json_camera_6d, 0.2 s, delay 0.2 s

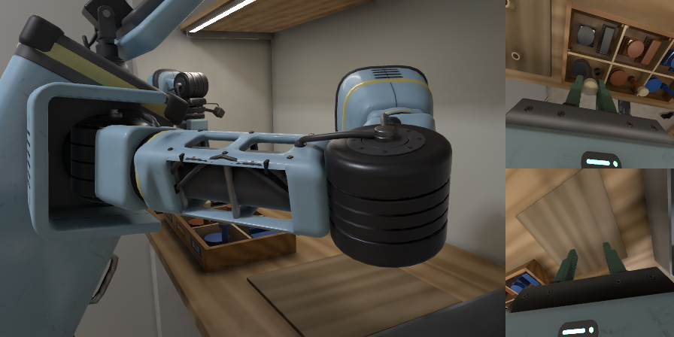R 188 89 635, 4 98 19, 19 18 -96, 48. L -157 -17 1079, 3 98 20, 42 17 -89, 26. Base. Camera 358, -4 -98 -19
{"right": {"position": [0.188, 0.089, 0.635], "rotation": [0.981, -0.073, 0.182, 0.192, 0.180, -0.965], "gripper": 0.048}, "left": {"position": [-0.157, -0.017, 1.079], "rotation": [0.908, -0.112, 0.404, 0.418, 0.170, -0.893], "gripper": 0.026}, "base": [0.000, 0.000, 0.000]}

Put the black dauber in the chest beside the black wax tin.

{"right": {"position": [0.188, 0.090, 0.635], "rotation": [0.981, -0.073, 0.182, 0.192, 0.180, -0.965], "gripper": 0.048}, "left": {"position": [-0.170, 0.020, 1.046], "rotation": [0.908, -0.103, 0.406, 0.418, 0.165, -0.893], "gripper": 0.020}, "base": [0.000, 0.000, 0.000]}
